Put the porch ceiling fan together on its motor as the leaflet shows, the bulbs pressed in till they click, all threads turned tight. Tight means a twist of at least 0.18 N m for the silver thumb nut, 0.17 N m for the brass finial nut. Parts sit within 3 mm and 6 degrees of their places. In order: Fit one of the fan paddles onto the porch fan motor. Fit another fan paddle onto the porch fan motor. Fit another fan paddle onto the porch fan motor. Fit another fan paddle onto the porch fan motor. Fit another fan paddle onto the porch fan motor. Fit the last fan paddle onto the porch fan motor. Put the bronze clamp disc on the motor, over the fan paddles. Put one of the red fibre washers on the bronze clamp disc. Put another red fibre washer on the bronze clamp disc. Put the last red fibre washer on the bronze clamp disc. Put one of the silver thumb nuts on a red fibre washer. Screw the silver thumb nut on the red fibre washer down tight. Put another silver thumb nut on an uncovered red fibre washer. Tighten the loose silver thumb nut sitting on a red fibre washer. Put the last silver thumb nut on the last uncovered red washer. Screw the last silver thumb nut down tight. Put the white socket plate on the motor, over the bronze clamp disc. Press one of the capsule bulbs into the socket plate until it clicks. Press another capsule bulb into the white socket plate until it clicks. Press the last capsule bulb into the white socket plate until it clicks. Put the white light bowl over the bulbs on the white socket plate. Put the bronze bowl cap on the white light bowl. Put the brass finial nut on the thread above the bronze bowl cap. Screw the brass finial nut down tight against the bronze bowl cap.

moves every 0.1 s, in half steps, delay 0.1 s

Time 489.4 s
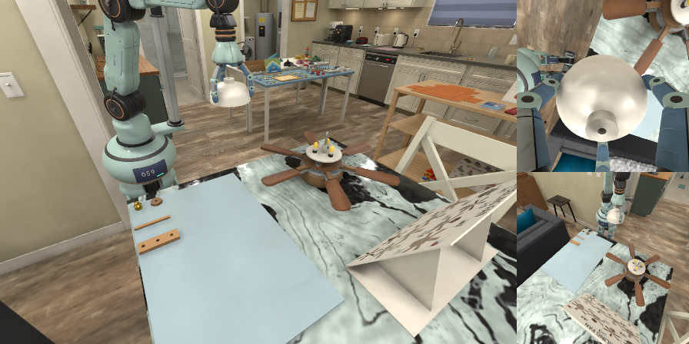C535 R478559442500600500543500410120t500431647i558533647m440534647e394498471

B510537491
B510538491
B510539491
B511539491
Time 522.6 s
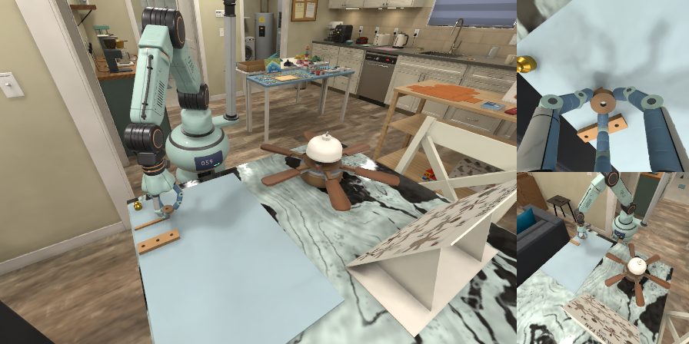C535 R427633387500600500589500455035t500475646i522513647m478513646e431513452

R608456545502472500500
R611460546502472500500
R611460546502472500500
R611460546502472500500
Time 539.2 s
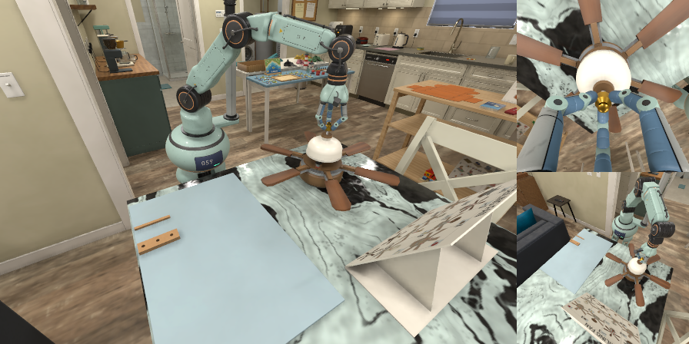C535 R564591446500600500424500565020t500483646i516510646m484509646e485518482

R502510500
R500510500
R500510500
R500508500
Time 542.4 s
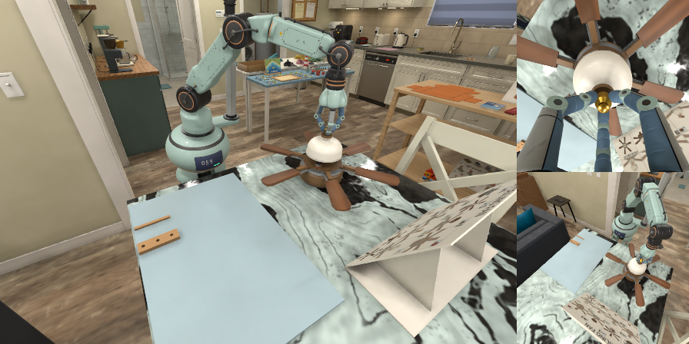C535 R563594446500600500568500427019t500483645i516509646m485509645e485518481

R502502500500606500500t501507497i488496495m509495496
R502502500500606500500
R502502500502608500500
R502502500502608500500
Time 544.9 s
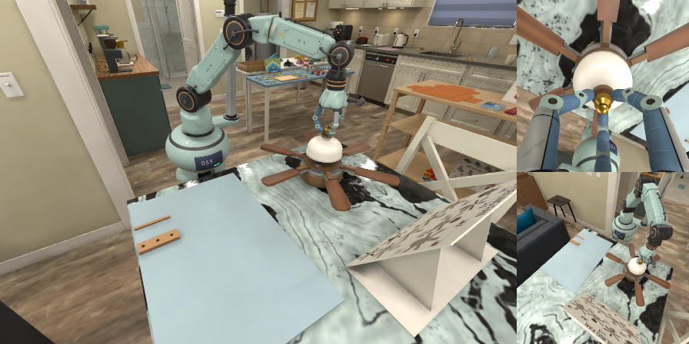C535 R564595446500600500424500435031t500476646i520512646m479512646e486518481

R500500500500392500500
R500500500500392500500
R500500500498390500500
R498500500498390499500
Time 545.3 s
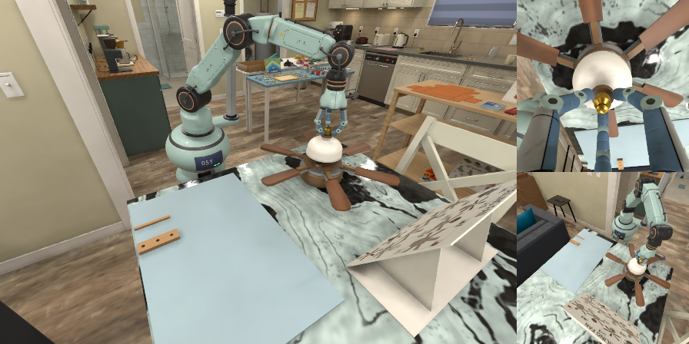C535 R564595446500600500496500400033t500475647i521512647m479513646e486518481

R498500500500392500500
R500500498500390500500
R500500498500390500500
R500500500498392500500
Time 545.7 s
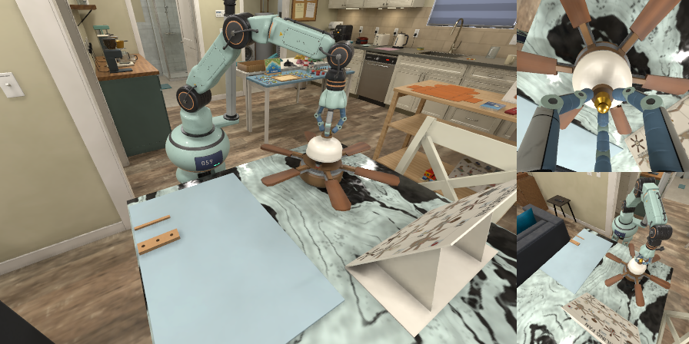C535 R563595446500600500572500430033t500475647i521512647m479513646e486518481

R500500500498390500500
R500500500500392500500
R500500498500392500500
R500500498498392500500
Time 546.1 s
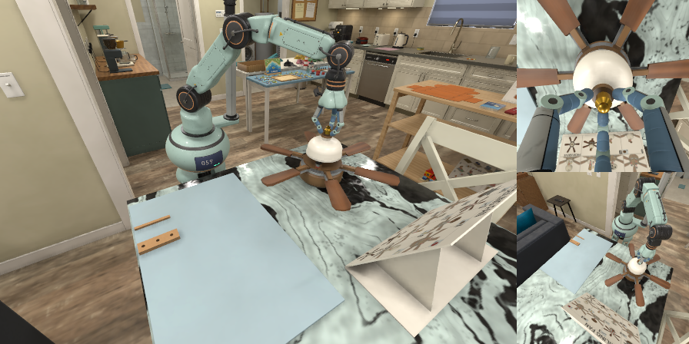C535 R563595446500600500600500505033t500475647i521512647m479513646e485518481

R500500500498390500500
R502500501498390500500
R502500500500392500500
R500500500500390500500
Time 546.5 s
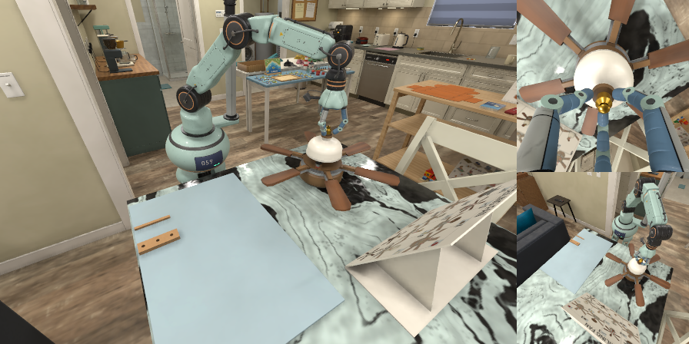C535 R564595446500600500563500578033t500475647i521512647m479513646e486518481

R500500500498392500500
R500500500498390499500
R500500500500390500500
R500500500500390500500
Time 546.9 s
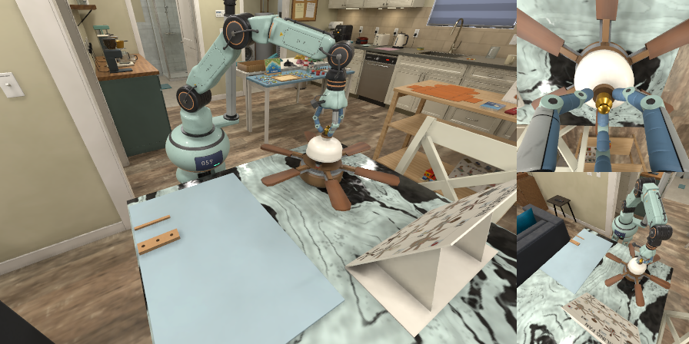C535 R564595446500600500485500599033t500475647i521512647m479513646e486518481

R502500500498392500500
R500500500498398499500
R500500502500438500500
R500500500500478500500
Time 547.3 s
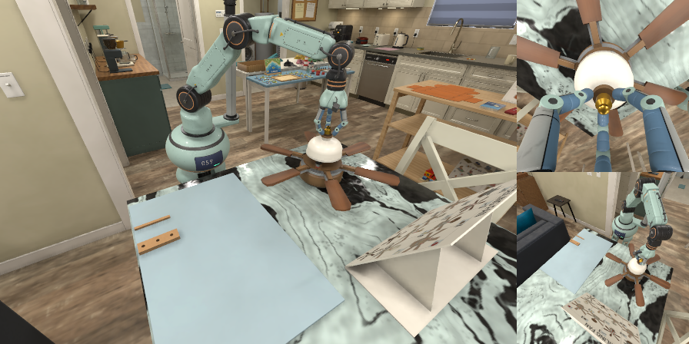C535 R564595446500600500421500561033t500475647i521512647m479513646e486518481

hold
hold
R500500500500502500500t500505500i495497500m504497501
R500500500500506500500m508495501
R500500500500516500500t500505500m504498500
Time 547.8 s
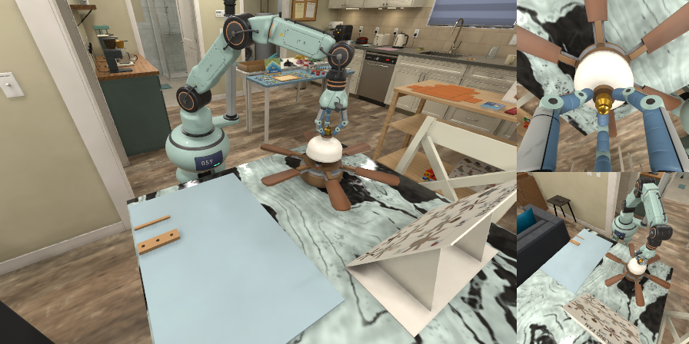C535 R564595446500600500419500558032t500476647i521512647m479512646e486518481

R500500500500528500500t500505500i495497500m505497500
R500500500500554500500t500502499i497498499m504497498
R500500500502580500500t500505497i493496496m508494495
R500500500502596500500t500506496i490495494m511493493
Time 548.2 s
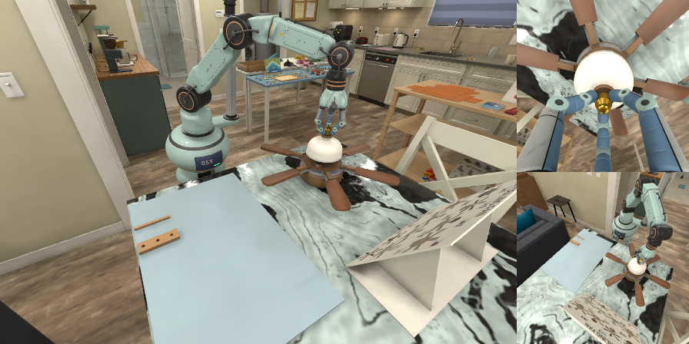C535 R564595446500600500435500576022t500482647i517509647m484511648e486518481

R500500498500604500500t500507497i489495494m510493494
R500498498500608500500i489496495
R500498498502610500500m509492495
R500498498502610500500
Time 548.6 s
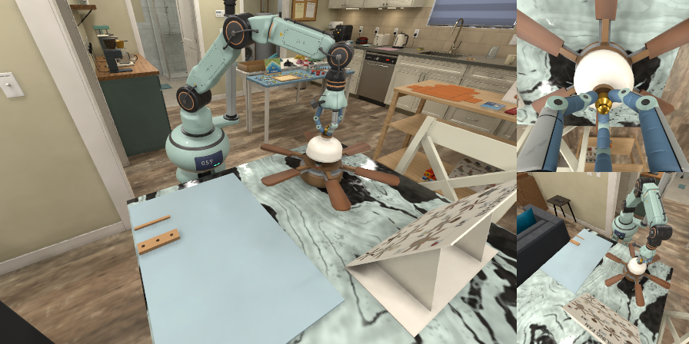C535 R564595446500600500507500600020t500483646i516508646m485510646e486518481

R500498500502608501500
R500498500502608501500
R500498500500610500500
R500498500500610500500
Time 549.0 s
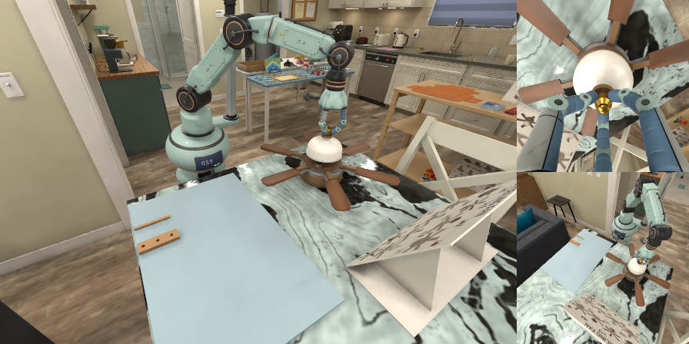C535 R563595446500600501578500562020t500483646i516508646m485510646e486518481

R500498500500610500500
R500498500502610500500
R500498500502608500500
R502498500500608500500
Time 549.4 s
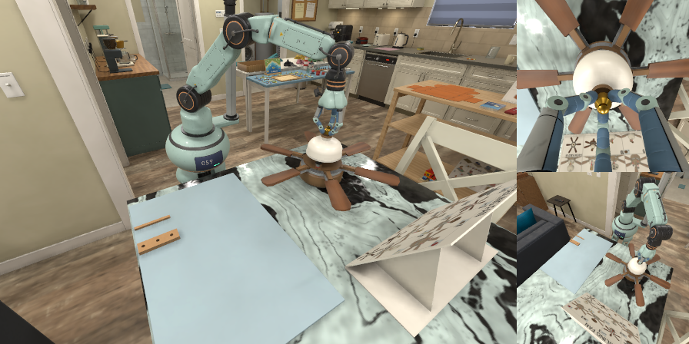C535 R563595446500600500599500484020t500483646i516508646m485509646e486518481

R502498500500608500500
R500498500502610500500
R500498500502610500500
R500498500500608500500
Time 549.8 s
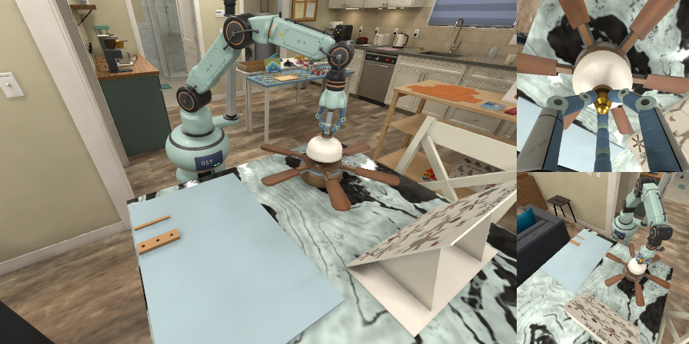C535 R564595446500600500554500416020t500482646i516508646m484509646e486518481

R500498500500610500500
R502498500500608500500
R502498500500610500500
R500496500500610500500
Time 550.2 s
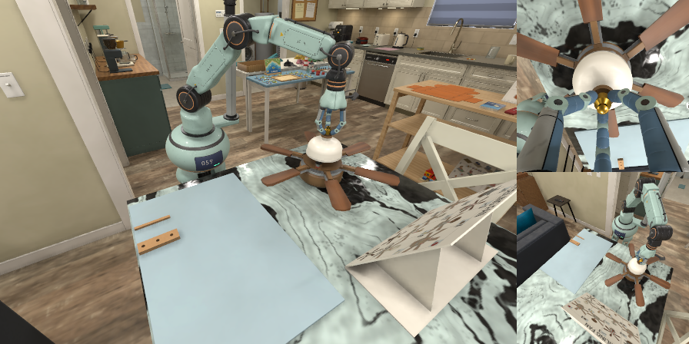C535 R564595446500600500475500403019t500482646i516508646m484509646e486518481

R500496500500608500500
R501498498500608498500
R500498498500608498500
R500496500502608500500i491496496m511494495
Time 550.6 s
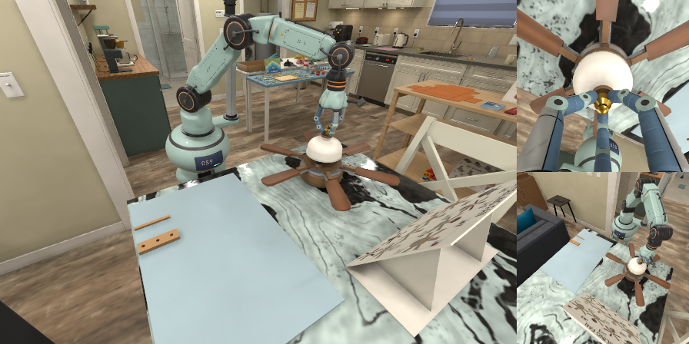C535 R564595446500600500411500454020t500483646i515508646m484509647e486518481

R502498500502600500500
R502498500500564500500
hold
R500498500
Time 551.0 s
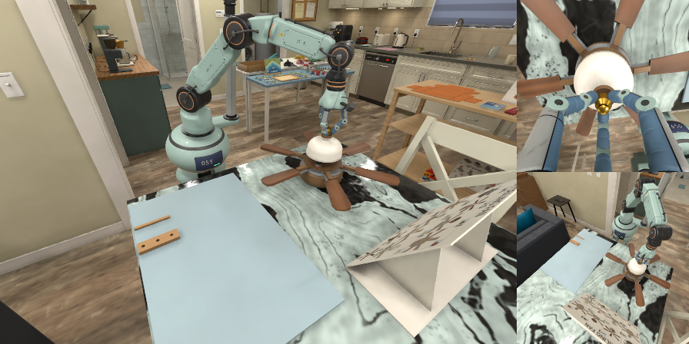C535 R564595446500600500402500520020t500483646i516509646m484510647e486518481

R500498500500500500500
Rt500504498i492496496m509494496
Rt500502499i495498498m506496498
Rt500501499i498499499m502499499
R500498500500498500500t500499500i501501500m499500500
R500498500500492500500t500497500i502502500m497501500
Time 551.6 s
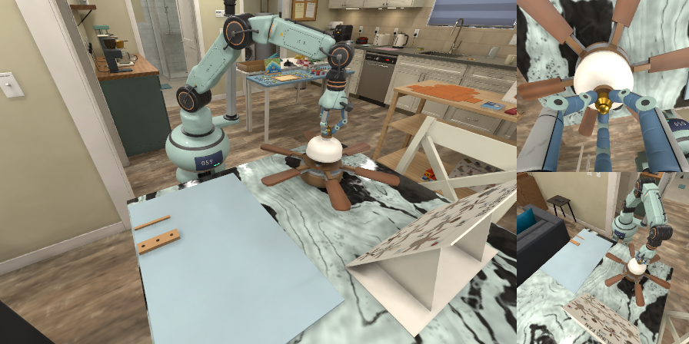C535 R564595446500600500402500521021t500482646i516509647m483511647e486518481

R500500500500482500500t500495500i504502500m496502500
R500500500500448500500t500494500i505503500m495502499
R500502500500412500500i504502500m497502500
R500502500498396500500t500498501m498501500
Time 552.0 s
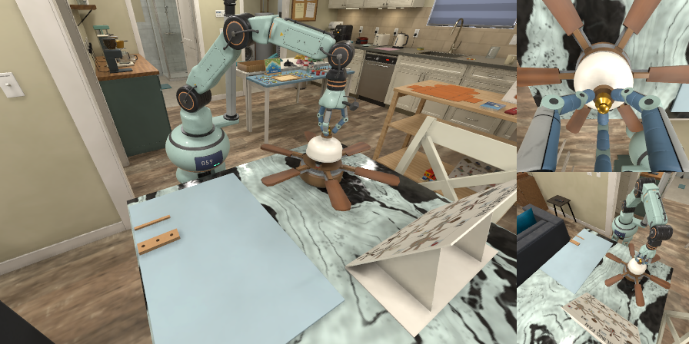C535 R564595446500600500400500492031t500477646i520512647m479512647e486518481

R498500500498392500500t500499501
R498498500500392500500
R500500500500392500500
R500500500500390500500
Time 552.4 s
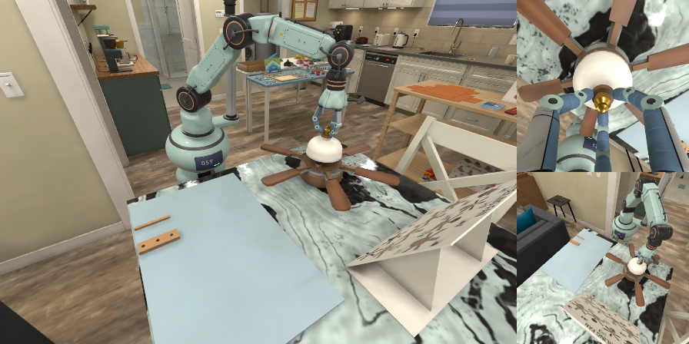C535 R564595446500600500439500421034t500475647i522512647m478513647e486518481

R500500500500392500500
R500500500500390500500
R500500500498390500500
R498500500498390499500
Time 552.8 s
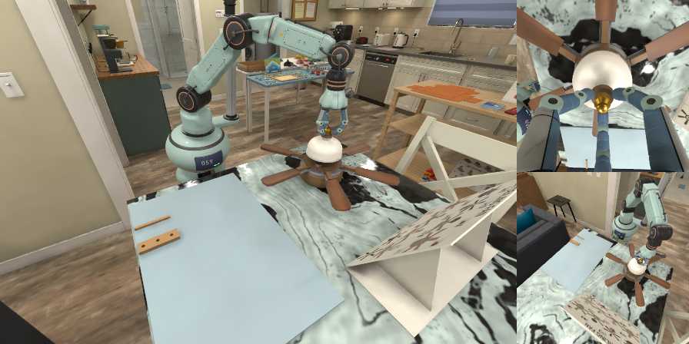C535 R564595446500600500517500401034t500475647i522512647m478513647e486518481

R498500500500392500500
R500500498500392500500
R501500498500392500500
R500500500498392500500
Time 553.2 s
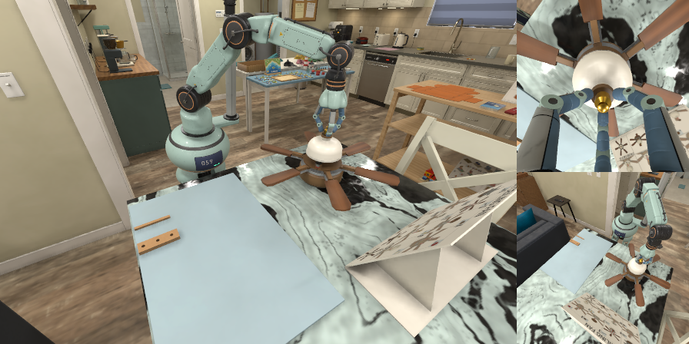C535 R564595446500600500584500446034t500475647i522512647m478513647e486518481

R500500500498390500500
R500500500500390500500
R500500498500392500500
R500500498498392500500
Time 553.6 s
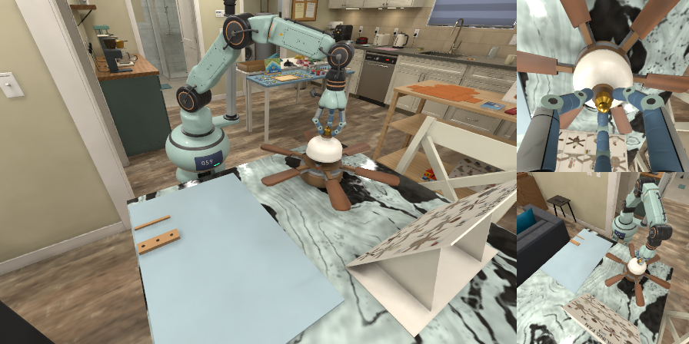C535 R563595446500600500597500526034t500475647i522512647m478513647e486518481

R500500500498392500500
R500500502500390500500
R502500500500392500500
R501500498498390499500
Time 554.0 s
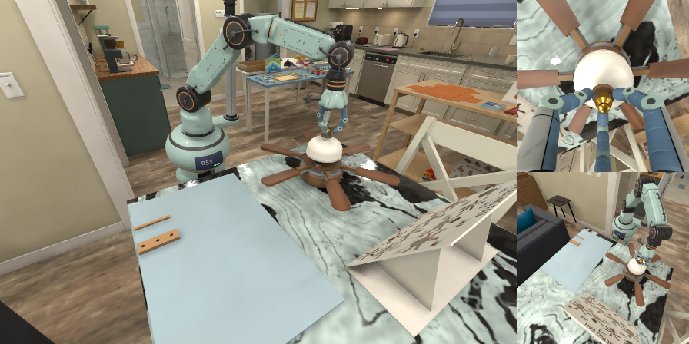C535 R564595446500600500546500589034t500475647i522512647m478513647e486518481

R500500500498392499500
R500500502498390500500
R500500500498392500500
R500500500500392500500
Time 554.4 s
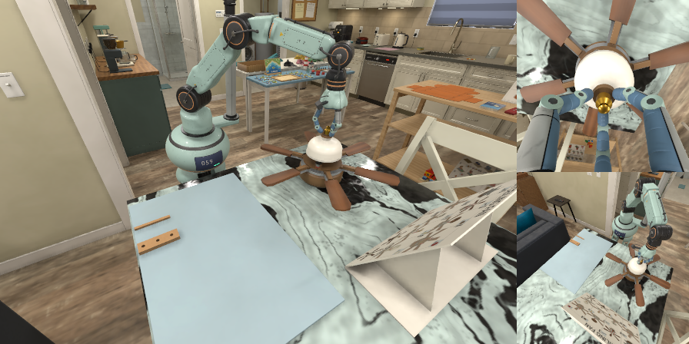C535 R564595446500600500465500594034t500475647i522512647m478513647e486518481

R500500500500400500500
R500500500500436500500
hold
hold
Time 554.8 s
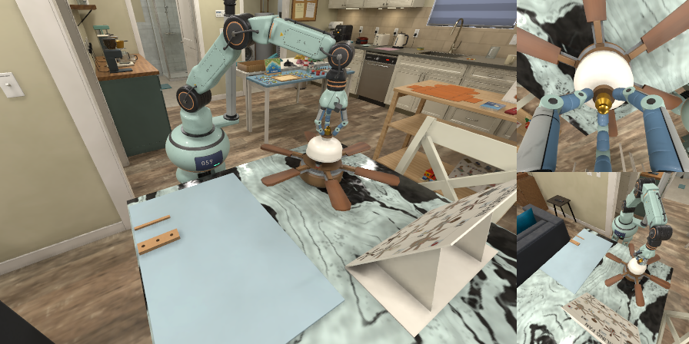C535 R564595446500600500419500558034t500475647i522512647m478513647e486519481

hold
R500500502500502500500t500506500i495498500m505497500
R500500502500506500500
R500500500500514500500t500506500i495497500m505497500
R500500500500528500500t500505500i495497500m505497500
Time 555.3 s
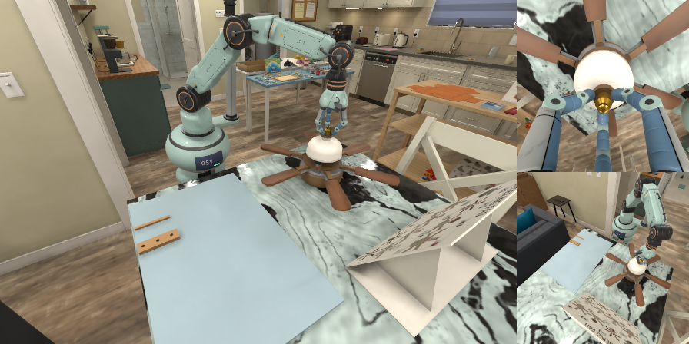C535 R564595446500600500420500560027t500479647i519511647m481511647e486518481

R500500500500554500500t500501499i499499499m502499499
R500500500500580500500t500504498i495497497m505496497
R500500500500596500500t500507496i491496495m509493494
R500500500500606500500t500509496i488495494m511492494
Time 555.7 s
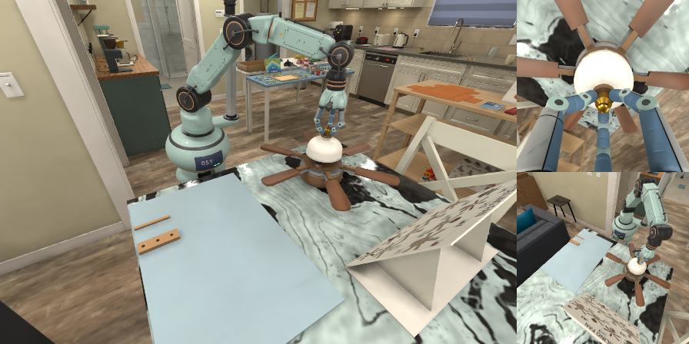C535 R564595446500600500449500586022t500482646i517509646m484511647e486518481

R500500500502608500500i489495495m510493495
R500498500502610500500
R500498500502610500500m509493495
R500498500500610500500
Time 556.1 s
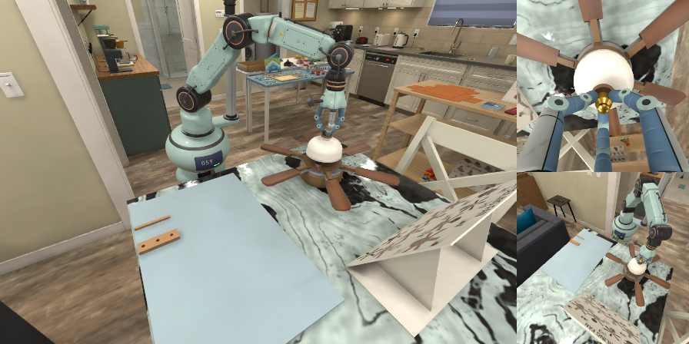C535 R564595446500600500528500596020t500483646i516509646m485510646e486518481

R500498500500608502500
R500498500502610500500
R500498500502608500500
R500498500502608500500
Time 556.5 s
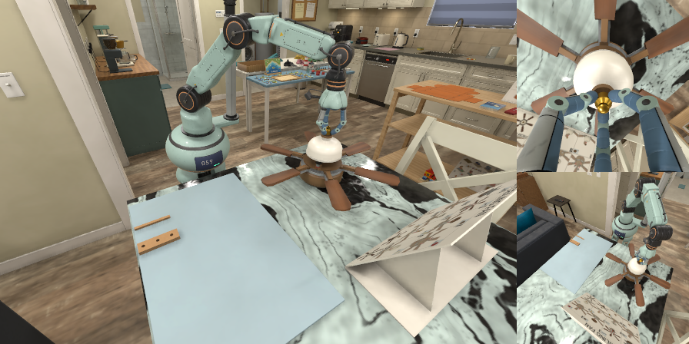C535 R563595446500600500590500544020t500483646i517508646m485509646e486518481

R500498502502610500500
R500498502500608500500
R500498500500610500500
R502498500502608500500
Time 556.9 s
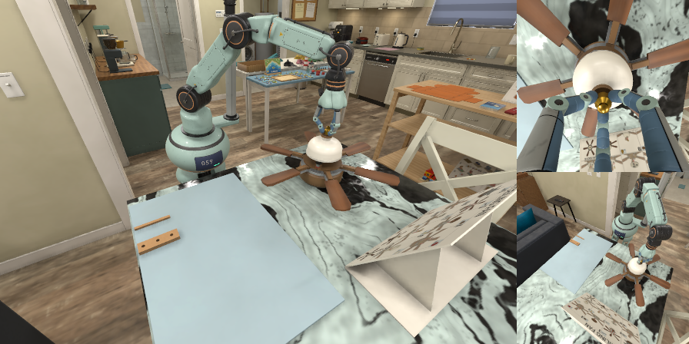C535 R563595446500600500593500463020t500483646i516508646m485509646e486518481

R502498500502610500500
R502498500500608500500
R502498500500608500500i490497495
R502498500502610500500
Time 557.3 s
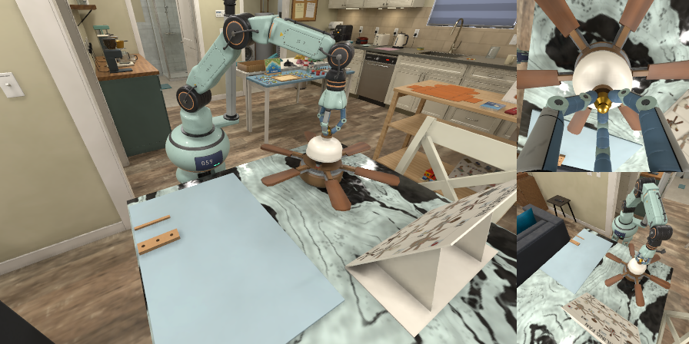C535 R564595446500600500536500407019t500483646i516508646m484509646e486518481

R500498500502608500500
R500498500500608500500
R502498500500610500500
R502498500500610500500
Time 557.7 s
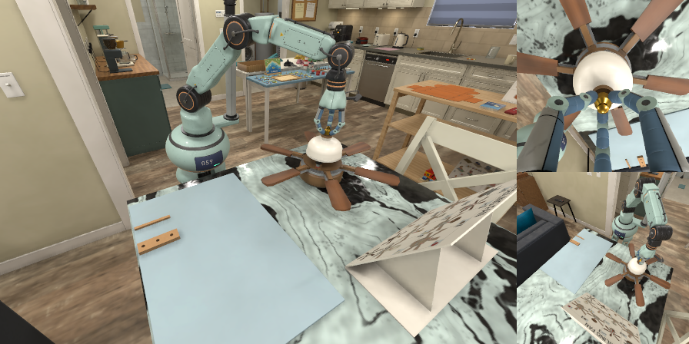C535 R564595446500600500455500411020t500483646i515509646m484509646e486518481

R500498500500608500500
R500498500500608500500i491495496
R500498498500610500500
R500498498500602500500
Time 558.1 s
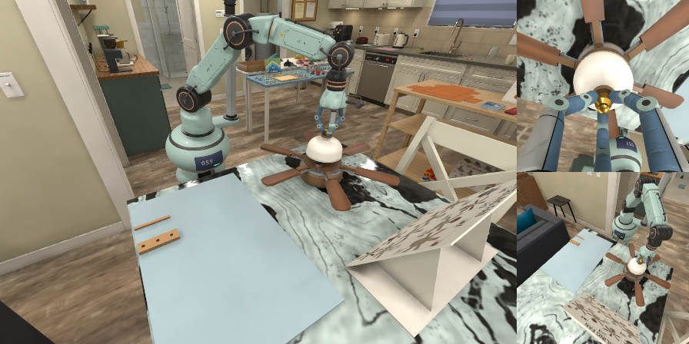C535 R564595446500600500404500472020t500483646i515510646m484509646e486518481

R500498500500562500500
R500498500500522500500
hold
hold
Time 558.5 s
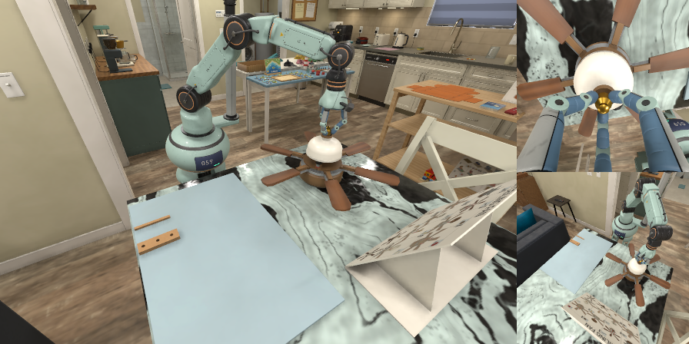C535 R564595446500600500402500521020t500483646i515510646m484509646e486518481

hold
hold
R500496500
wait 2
Rt500506497i493495496m508495496
R500496500500498500500t500502499i498498499m503498499
R500496500500494500500t500499500i501501500m499501500
R500498500500484500500t500497500i503502500m497502500
R500500500500448500500t500495500i504503500m496502500
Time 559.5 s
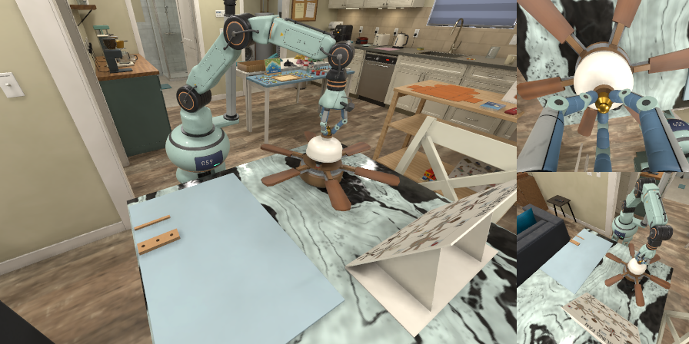C535 R564595446500600500402500519022t500483646i516510646m483510647e486518481

R500500500500410500500t500493500i505502500m495502500
R500500500500394500500t500495500i503501500m497501500
R500500500500392500500
R498500500500392500500
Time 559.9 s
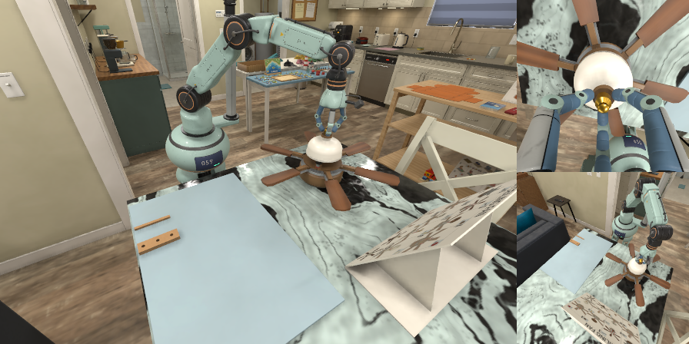C535 R564595446500600500407500462033t500476646i521512646m478512647e486519481

R498500500498392499500
R500500500498390499500
R500500500500392500500
R500502500500390500500
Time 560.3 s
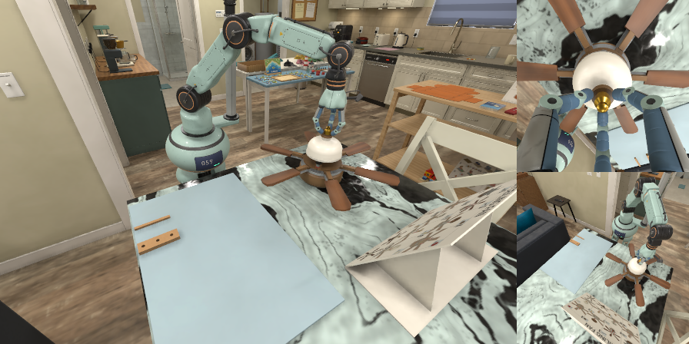C535 R564595446500600500465500406033t500475646i521512646m478512647e486518481

R500502500498390500500
R498500500498390500500
R498498500500390500500
R500500498500390500500
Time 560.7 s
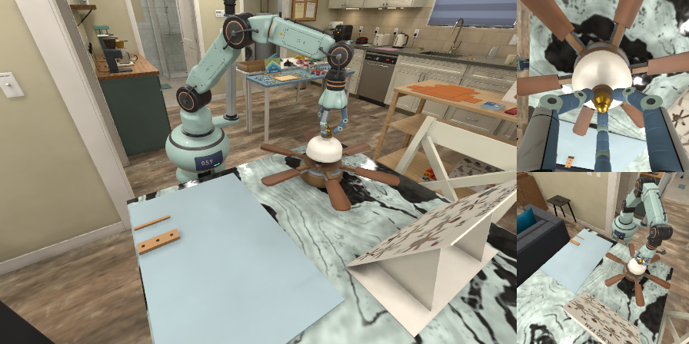C535 R564595446500600500546500411033t500475646i521512646m478512647e486518481

R500500498498390500500
R500500500498392500500
R500500500498392500500
R500500500500390500500
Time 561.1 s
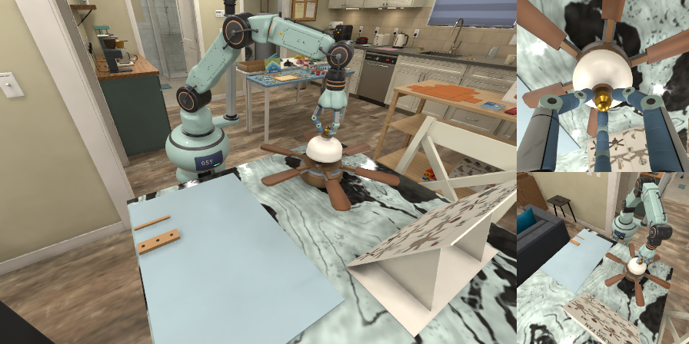C535 R563595446500600500597500474033t500475646i521512646m478512647e485518481

R500500500500390500500
R502500500498392500500
R502500500498392500500
R500500500498390500500
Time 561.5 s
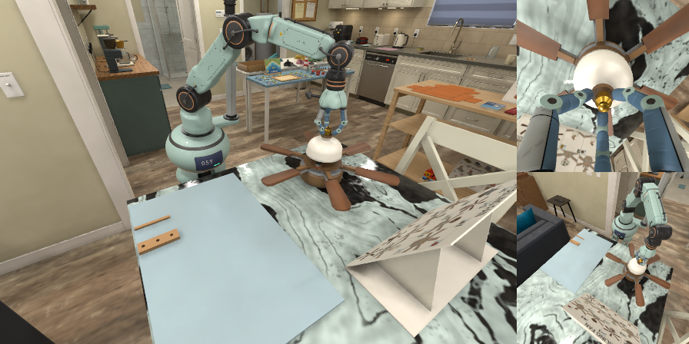C535 R564595446500600500584500554033t500475646i521512646m478512647e486518481

R500500498498390500500
R500500500500392500500
R500500500500392500500
R502500500498392500500
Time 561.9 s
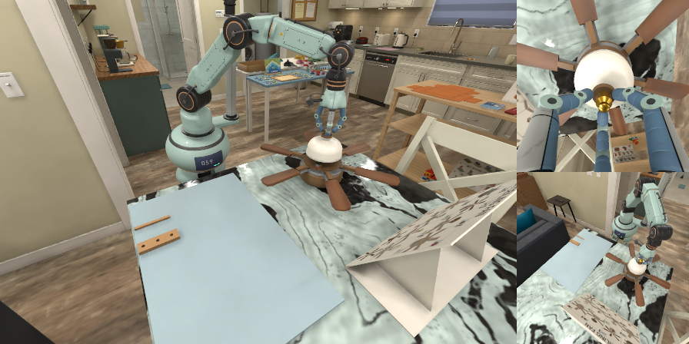C535 R564595446500600500517500599033t500475646i521512646m478512647e486518481

R502500500498392499500
R500500502500390500500
R500500500500398500500
R500500500500436500500
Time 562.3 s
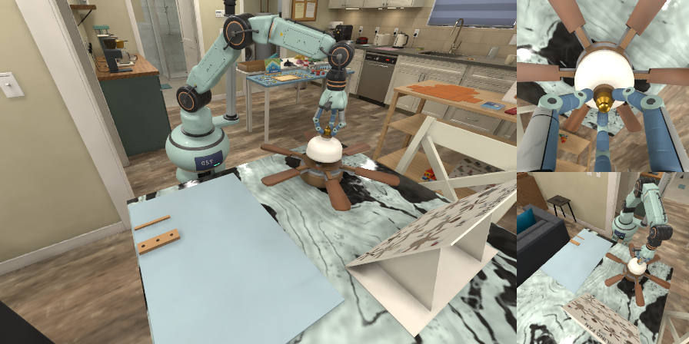C535 R564595446500600500439500579033t500475646i521512646m478512647e486519481

hold
hold
hold
hold
hold
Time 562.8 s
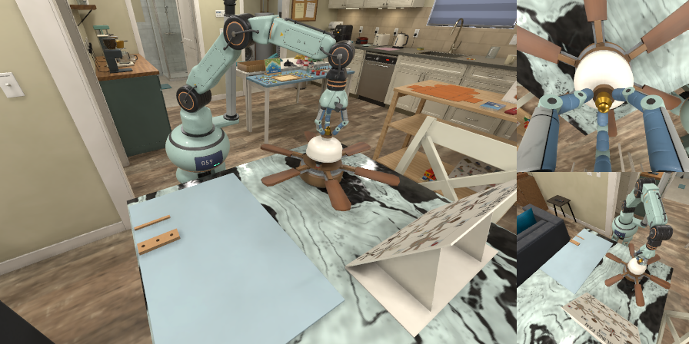C535 R564595446500600500419500559033t500475646i521512646m478512647e486519481

R500502500
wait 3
Rt500509500i496498500m505498500
R500500500500504500500
R500500500500514500500t500504500m505498500
